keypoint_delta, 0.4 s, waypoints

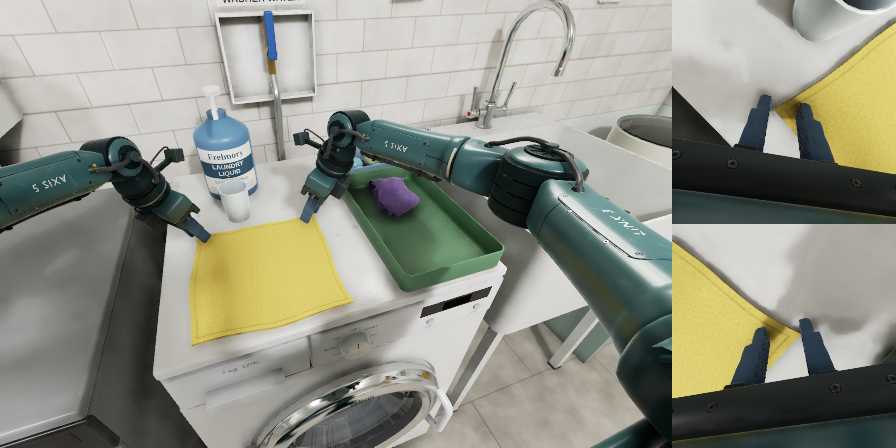R -56 411 551, -38 92 8, 37 7 93, 32. L -277 412 482, 25 92 29, 85 -6 -52, 28. Base. Head -20 39. Camera 1278, 0 63 78, 100 0 0

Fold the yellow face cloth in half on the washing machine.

R497505494508502518494499481 L504505497487502505511500491 B500500500 E500500
